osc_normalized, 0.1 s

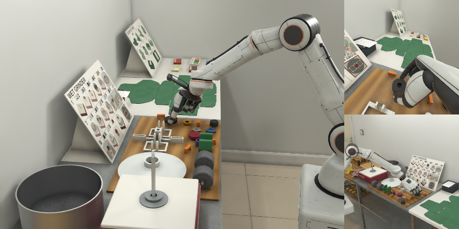R 731 -298 822, 42 7 -91, 18 -98 1, 31, tips 21 29 176, 22 100 178, 9 62 91, -14 59 81, -31 59 73. Base. Camera 266 1207 1541, 27 -87 -41, -95 -30 1

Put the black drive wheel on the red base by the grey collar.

[-0.017, 0.062, 0.116, -0.003, 0.005, 0.031, 0.76, 0.000, 0.000, 0.000, 0.000, 0.000, 0.000, 0.000, 0.000, 0.000, 0.003, 0.010, -0.007, 0.000, 0.000, 0.000, 0.000, 0.000, 0.000]
